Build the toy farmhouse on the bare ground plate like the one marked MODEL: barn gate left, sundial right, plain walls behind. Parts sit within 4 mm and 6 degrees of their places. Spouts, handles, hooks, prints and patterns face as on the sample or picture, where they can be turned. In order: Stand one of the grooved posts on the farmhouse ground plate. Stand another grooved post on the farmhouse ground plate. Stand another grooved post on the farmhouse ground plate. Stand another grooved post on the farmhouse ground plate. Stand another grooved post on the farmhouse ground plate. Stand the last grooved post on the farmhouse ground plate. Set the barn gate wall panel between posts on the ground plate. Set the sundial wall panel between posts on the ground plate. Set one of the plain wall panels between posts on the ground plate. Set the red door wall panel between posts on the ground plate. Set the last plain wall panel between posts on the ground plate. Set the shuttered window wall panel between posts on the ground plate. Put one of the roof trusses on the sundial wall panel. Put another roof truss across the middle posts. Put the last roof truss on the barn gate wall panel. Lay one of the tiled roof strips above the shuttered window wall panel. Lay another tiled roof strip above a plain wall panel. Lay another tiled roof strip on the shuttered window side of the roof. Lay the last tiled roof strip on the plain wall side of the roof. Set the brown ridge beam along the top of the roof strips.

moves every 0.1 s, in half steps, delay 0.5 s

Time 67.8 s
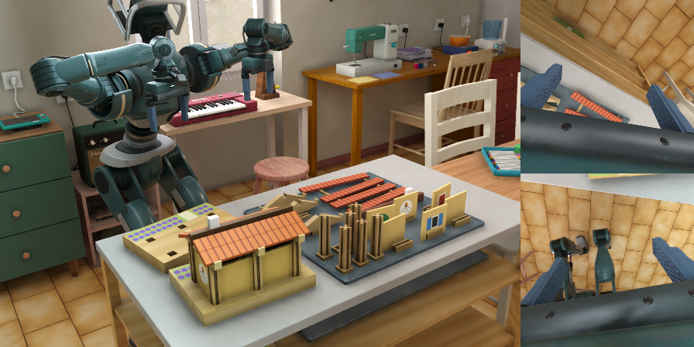C522 R430612628499600500438500421110e360568601 L494607691501600500562500578110e515571761

hold
R500496500 L500496500
R500482500e500482500 L500482500e500482500
R500464500e500464500 L500464500e500464500
R500450500e500452500 L500450500e500452500
R500446500e501452502 L500446500e499452498
R500450500e501456502 L500450500e499454498
R500456500e500458500 L500458500e500458500
R500460500e500458500 L500460500e500458500
R500462500e500460500 L500462500e500460500
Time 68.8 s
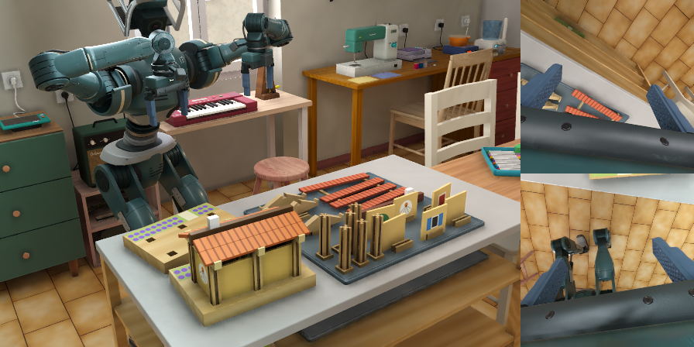C522 R430603628499600500438500421110e360562601 L494599691501600500562500578110e514565761

R500472500e499464498 L500472500e501464502
Re499478498 L500486500
L500498500
hold
R500498500
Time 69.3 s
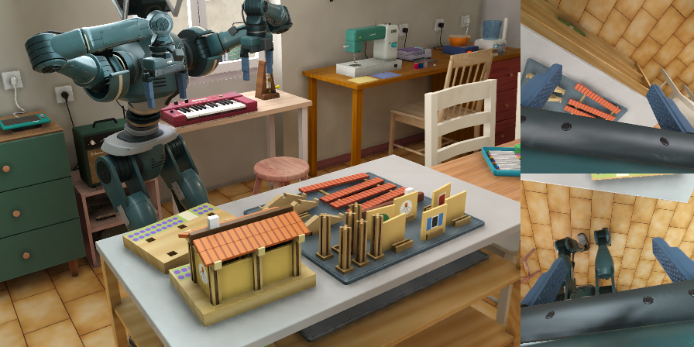C522 R430593628499600500438500421110e360550601 L494589691501600500562500578110e514554761

hold
hold
B500501496
B501503490
B501506483
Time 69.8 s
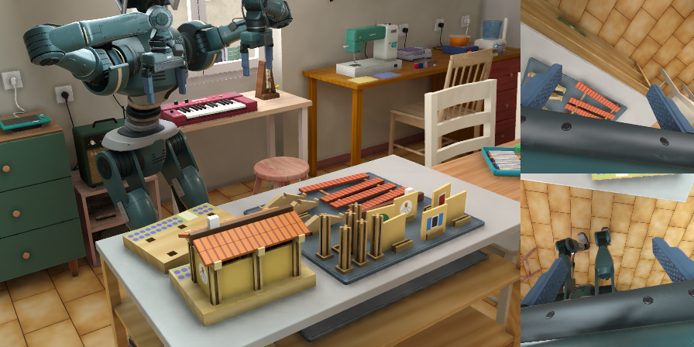C522 R430592628499600500438500421110e360548601 L494587691501600500562500578110e515551761

B502508476
B502511469
B503513462
B503515456
B504516450
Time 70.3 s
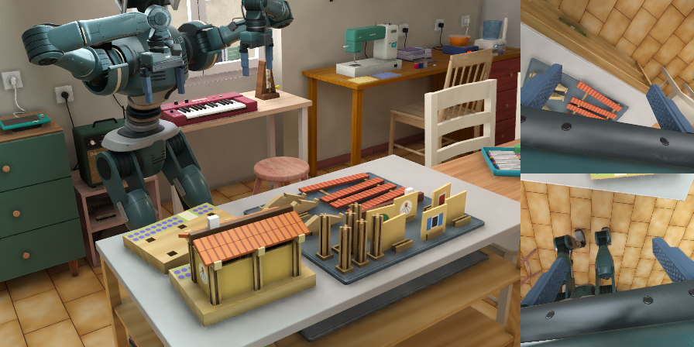C522 R428591628499600500436500423110e358547603 L494587689501600500564500577110e516551759

B504518444
B505520439
B506521435
B506523430
B506524426
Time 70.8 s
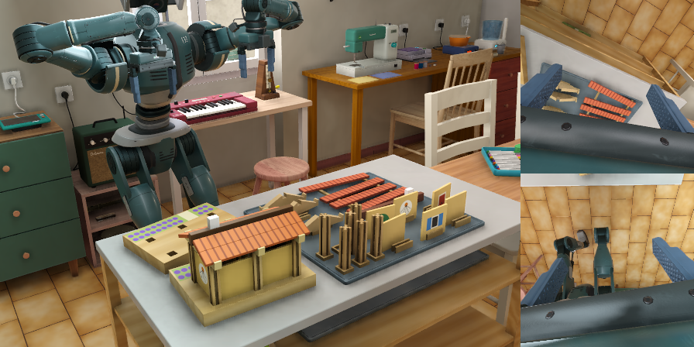C522 R419591628499600501426500433110e346547614 L494587680501600500574500567110e526551745

B507526422
B507526419
B507527417
B508528415
B508529413
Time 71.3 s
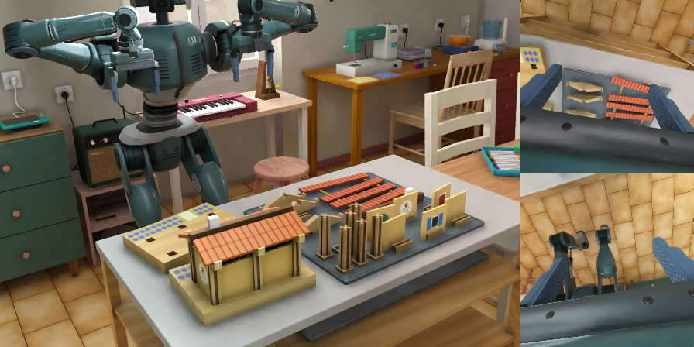C522 R405591632500600501412500453110e330548636 L489587664501600499588500547110e536551720

B508528412
B508528411
B508528413
B507529414
B507528415
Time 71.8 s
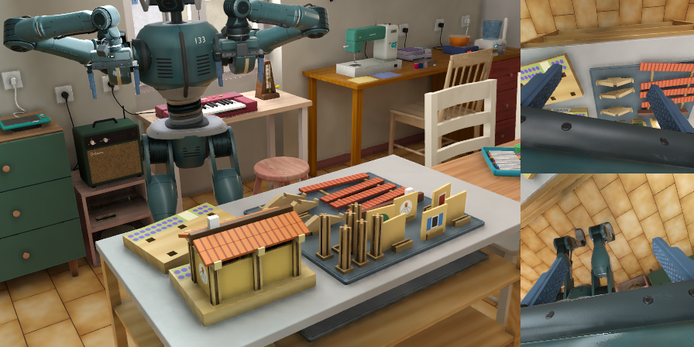C522 R389591642500600501402500482110e319548668 L479587646500600499598500518110e541551686

B507527416
B507526419
B507525423
B507524426
B506523431
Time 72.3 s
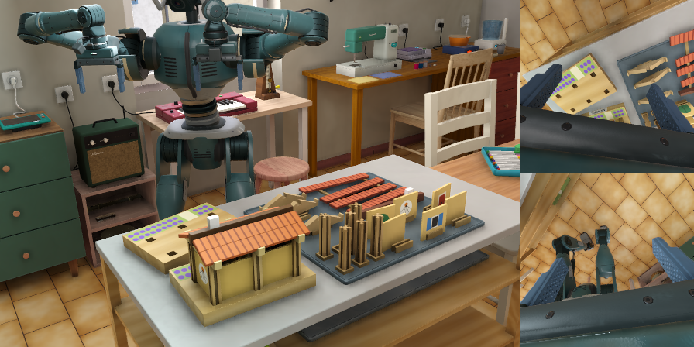C522 R376591656500600501401500513110e318548703 L463587632500600499599500486110e534551650

B505522435
B505520440
B504518445
B504516451
B503514457
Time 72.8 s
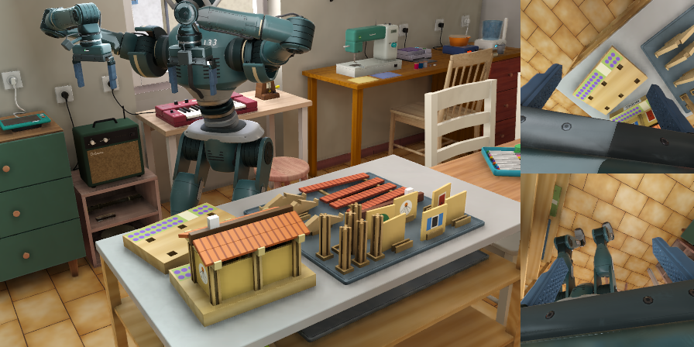C522 R368591673500600501409500543110e326548733 L444587624500600499590500457110e519551622

B503512463
B502510470
B502508477
B501505484
B501503490
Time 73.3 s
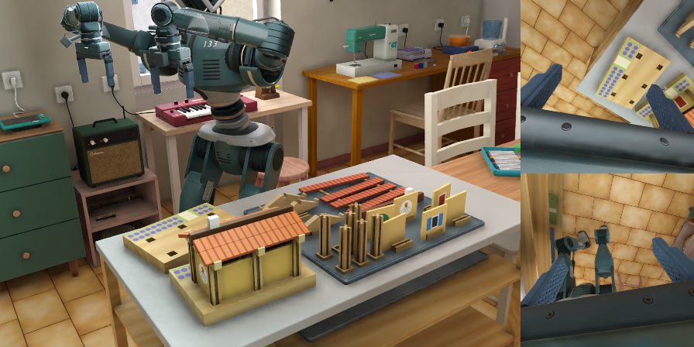C522 R367591684500600501418500557110e336548752 L433587622500600499582500442110e504551606

hold
hold
hold
hold
L508492493500498500460
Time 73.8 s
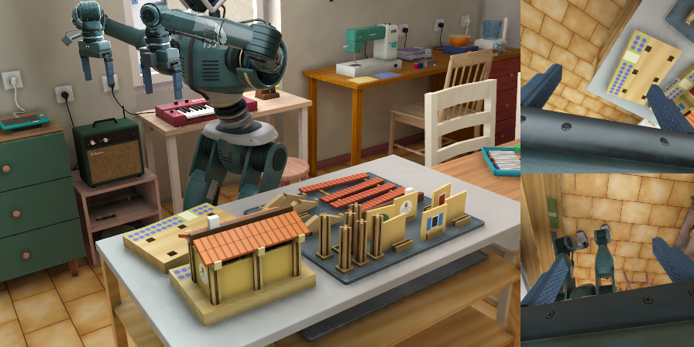C522 R366591688500600501423500564110e342547759 L428587622500600499577500436110e497551600

L521486485500492500460
L546492468500484500460
L567506453500478500460
L580520442500474500460
L585530440500470500460
L585534440500470500462e595532513
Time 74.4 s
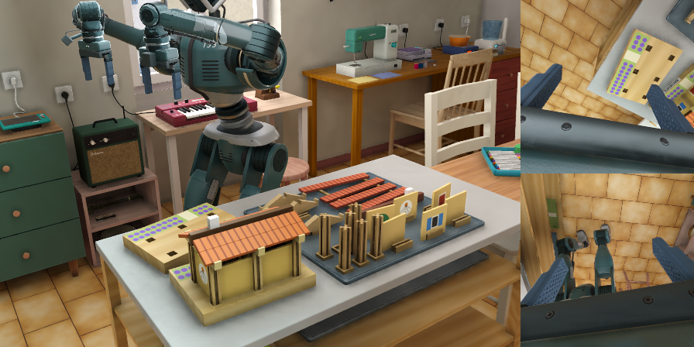C522 R366591688500600501423500564110e342547759 L429585620500600499578500438099e499551600

L585538440502470499500
L584538441502472499500
L583540440500472500500
L583540440500472500500
L583542440499472498500
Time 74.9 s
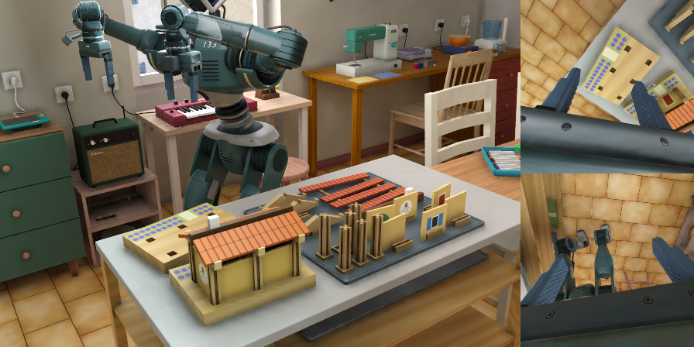C522 R366591688500600501423500564110e342547759 L447590608499600499590500456058e522558601

L583542440499472498500
L583542440500472500500
L584544441500472500500
L582544443499472498500
L581542441499472498500
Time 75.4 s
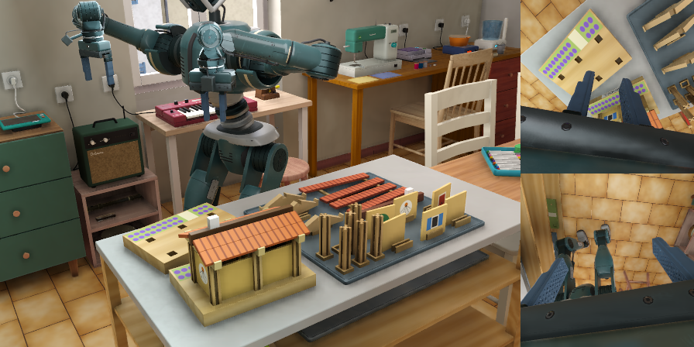C522 R366591688500600501423500564110e342547759 L470600592499600500598501481034e542568608

L583542440500472500500
L583542440500470500500
L584544438499470498500
L583544440499472498500
L581544441499472498500
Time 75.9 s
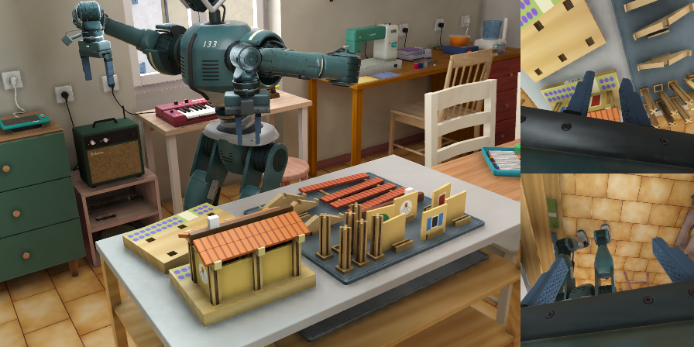C522 R366591689500600501423500564110e342547759 L494613575500600500600500509034e554574617

L580544442499474498500
L575548446500474500500
L568554450498476501500
L557556456497480500500
L538548470499488498500
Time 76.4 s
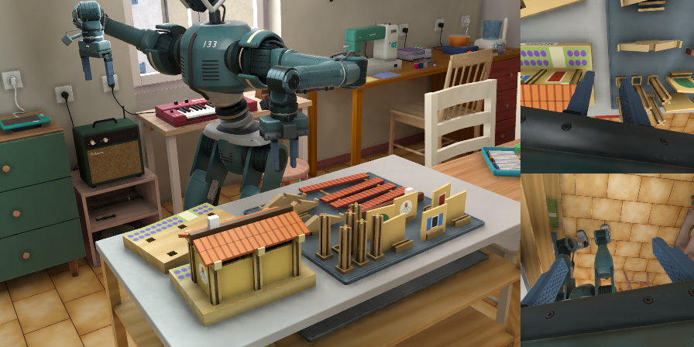C522 R366591688500600501423500564110e342547759 L513623560500600500595500532034e558575621

L518538487499494498500
L505520496
L502506499
L500500500500500500500
hold
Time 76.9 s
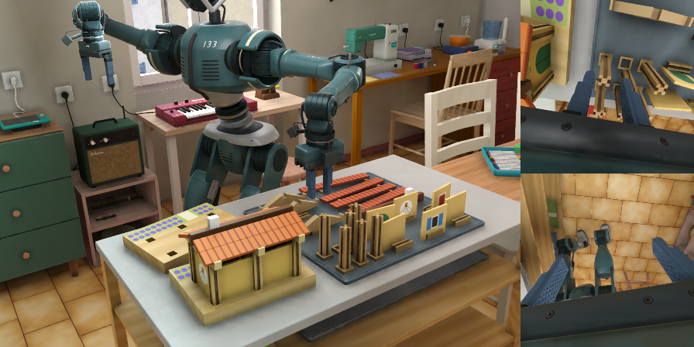C522 R366591688500600501423500564110e342547759 L531637547500600500586500551034e556576618

L499500498
L498504494
L495510488
L495526488500498500500
L498540491
L500548497
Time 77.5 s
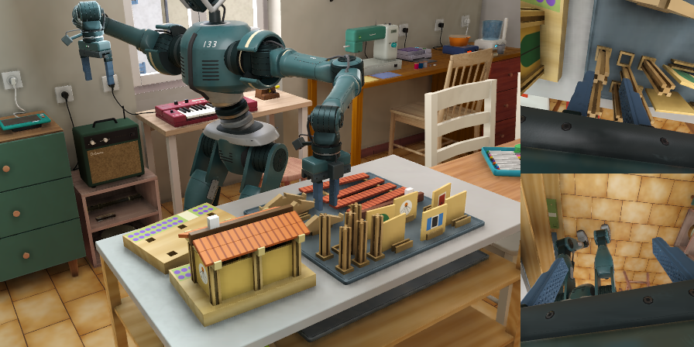C522 R366591688500600501423500564110e342547759 L532641546500600500585500552034e555576618

L500546500
L498540501
L500532500
L502518499
L500506500
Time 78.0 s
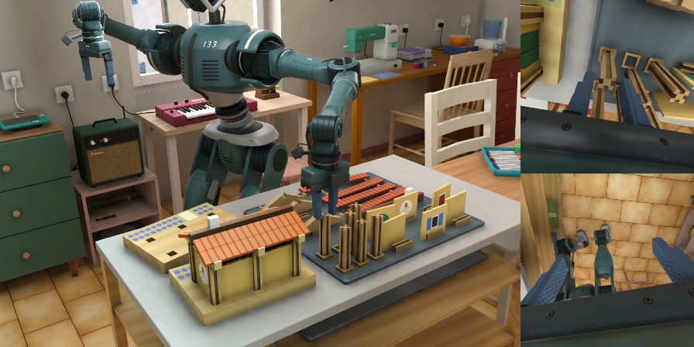C522 R366591688500600501423500564110e342547759 L532648544500600500585500553034e552578615

hold
hold
L500500500500500500467
hold
hold
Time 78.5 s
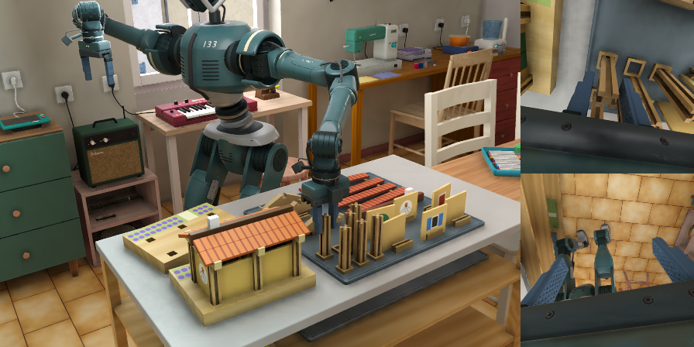C522 R366591688500600501423500564110e342547759 L532655544500600500585500553034e551579614

hold
hold
hold
hold
hold
L500484500
